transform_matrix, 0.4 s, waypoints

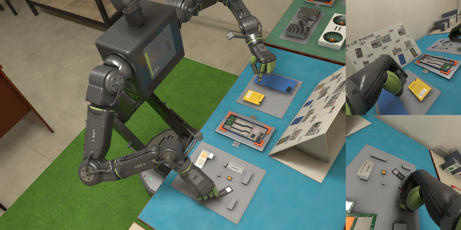R 439 -277 2, 4 13 -99, 97 -26 0, 8, tips 17 30 106, 18 63 108, 6 44 75, -10 40 66, -21 39 60. L 407 193 102, 19 -45 -87, -85 37 -37, 0, tips 21 -44 80, 17 -47 124, 6 -44 74, -10 -40 66, -22 -39 59. Base. Camera 750 -620 1010, -47 43 -77, 81 56 -18
right matrix: 0.253 0.967 0.035 0.439 0.958 -0.256 0.133 -0.277 0.137 0.000 -0.991 0.002; gripper: 0.008; thumb: 0.017 0.030 0.106; index: 0.018 0.063 0.108; middle: 0.006 0.044 0.075; ring: -0.010 0.040 0.066; little: -0.021 0.039 0.060
left matrix: -0.494 -0.849 0.186 0.407 -0.810 0.372 -0.452 0.193 0.315 -0.375 -0.872 0.102; gripper: 0.000; thumb: 0.021 -0.044 0.080; index: 0.017 -0.047 0.124; middle: 0.006 -0.044 0.074; ring: -0.010 -0.040 0.066; little: -0.022 -0.039 0.059
base: 0.000 0.000 0.000

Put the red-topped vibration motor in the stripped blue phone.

right matrix: 0.254 0.967 0.037 0.439 0.957 -0.257 0.132 -0.277 0.137 0.002 -0.991 -0.002; index: 0.017 0.063 0.108; middle: 0.006 0.044 0.074; little: -0.021 0.038 0.060
left matrix: -0.494 -0.849 0.187 0.407 -0.810 0.372 -0.453 0.193 0.315 -0.375 -0.872 0.102; index: 0.017 -0.049 0.125; middle: 0.006 -0.043 0.074; little: -0.022 -0.038 0.060
